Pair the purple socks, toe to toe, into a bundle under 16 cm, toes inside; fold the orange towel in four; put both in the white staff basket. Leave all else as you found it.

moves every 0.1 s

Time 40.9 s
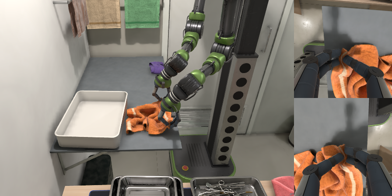C534 R521682512498600500600502500002t500493641i512511645m488512645e572609591 L527682460497600500400497501003t500508640i512488644m488488645e598618528

hold
R500499501 Lt500479488
hold
R499495503500501500500 L500495502500501500500
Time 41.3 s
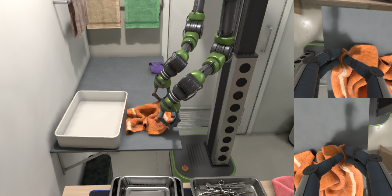C534 R520682512498600500600502500002t500493641i512511645m488512645e572609591 L526682460497600500400497501003t500508641i512488644m488488645e598618528

R495488505500503500500 L495488503500503499500
R488475509500506499500 L487474506500507499500
R479459515500509499500 L479459509500512499500
R473446522499512498500 L472446513500516499500
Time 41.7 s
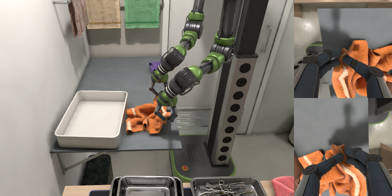C534 R517675514498600501600502494001t500493641i512511645m488512645e571610592 L523675461498600500400498507003t500508640i512488645m488488645e597618526

R469438527499513498500 L468438516500517498500
R468436532500512499500 L466435518500517498500
R468436535500510499500 L466435520500515499500
R470438539501508500500t500520488i500480490 L467437523500514500500
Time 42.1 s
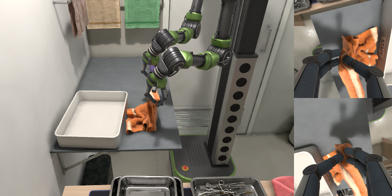C534 R505652526500600499598500479001t500493640i512510645m488512645e567610595 L510652467500600500404500528002t500507640i512488645m488488645e591619518

R473440544501507500500 L468440528500512500500
R477443550501506500500 L472443536500511500500
R481447556 L477447545501509500500
R485451562 L483451553501507500500
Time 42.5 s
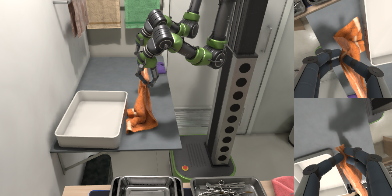C534 R496633542500600499596500473001t500493640i512510645m488512645e564611598 L500633480500600500408500540002t500507640i512488645m488489645e582618513

R490455567501501501500 L488454559501505500500
R493458569501501502500 L492457564500504500500
R495461571 L495460567500503500500
R495463571502501502500 L495462569500503500500
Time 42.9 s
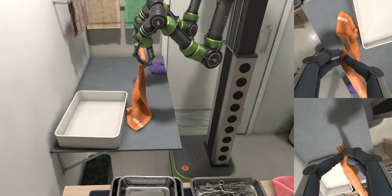C534 R493619564499600499596501473001t500493640i512510645m488512645e563613606 L497619501500600500410501544002t500508640i512488645m488490645e577618513

R494464571502500502500 L495464570500503500500
R492465569 L492464570500503500500
R489465568 L489464569
R484464563 L482463566501502500500
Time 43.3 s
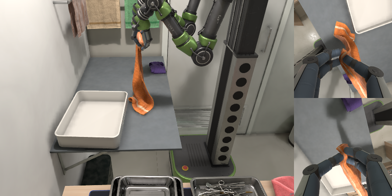C534 R491609583497600500596503473001t500493640i512510645m488512645e561614612 L494608522500600499412501547002t500507640i512488645m488490645e568616517

R477462558501501501500 L474462561501503500500
R469461548 L463462552501503500500
R461462538501500502500 L452462542501504500500m500520490
R456464529 L442464533
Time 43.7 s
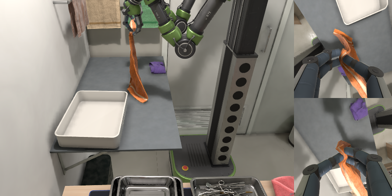C534 R479595602496600501596504472001t500493640i512510645m488512645e549609614 L481594542501600500413501550002t500507640i512488645m488489645e549609524

R452467522502500501500 L434467527500503501500
R452470519 L430471523
R452473517 L428474520
R454476516500500501500 L427477519
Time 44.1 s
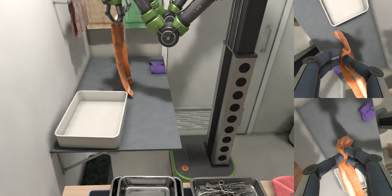C534 R464586608496600502596504472001t500493640i512510645m488512645e533601614 L460586549501600499415501552002t500507640i512488645m488489645e530596530

R455479516 L427479517
R459482514 L433482515
R466486512 L445486511501500501500
R478491508 L462491506
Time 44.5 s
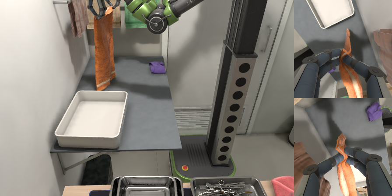C534 R448579613496600502596504473001t500493640i512510645m488512645e522592616 L436579555501600500415501552002t500507640i512488645m488489645e516581533

R489495504 L480496502
R498497501
hold
hold
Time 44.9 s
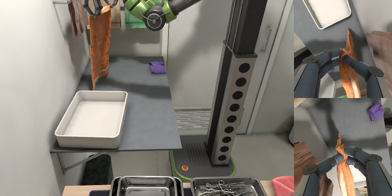C534 R447579614496600502596505473001t500493640i512510645m488512645e521590617 L432579555500600500414500552002t500507640i512488645m488489645e514577533

hold
hold
hold
R501500499 L500500499
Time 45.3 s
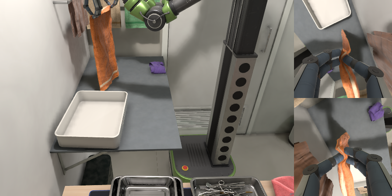C534 R447579614495600502596505473001t500493640i512510645m488512645e521590617 L432579555500600500414500552002t500507640i512488645m488489645e514577533

hold
L501499498
hold
hold
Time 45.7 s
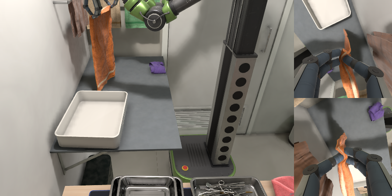C534 R447579614495600502596505473001t500493640i512510645m488512645e521590617 L432579555500600500414500552002t500507640i512488645m488489645e513577533

hold
hold
hold
hold
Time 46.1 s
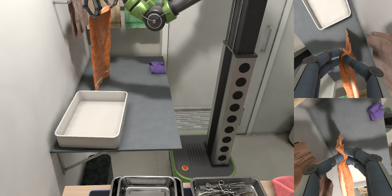C534 R446579614495600502596505473001t500493640i512510645m488512645e521590617 L432579555500600500414500552002t500507640i512488645m488489645e513577533

hold
R503499499 L503500500
R508502498 L508503498
R515507496 L516507496
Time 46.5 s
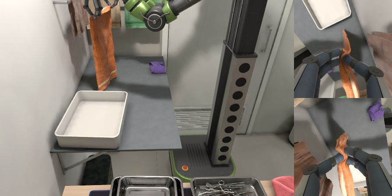C534 R447579614495600502596505473001t500493640i512510645m488512645e521591617 L432579555500600500414500552002t500507640i512488645m488489645e514578533

R529514493 L529514493
R541520489 L541520489
R552524487 L551524487
R557526486 L557526485
